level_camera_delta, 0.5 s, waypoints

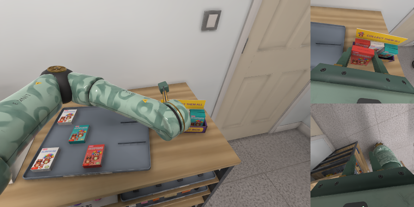R 459 410 146, 0 100 0, 8 0 -100, 39. L 46 379 375, 7 67 74, 100 -1 -9, 58. Base. Head 22 41. Camera 507, 0 66 75, 100 0 0

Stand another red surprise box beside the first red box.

R500500500500499500500 L505508541530496498496 B500500500
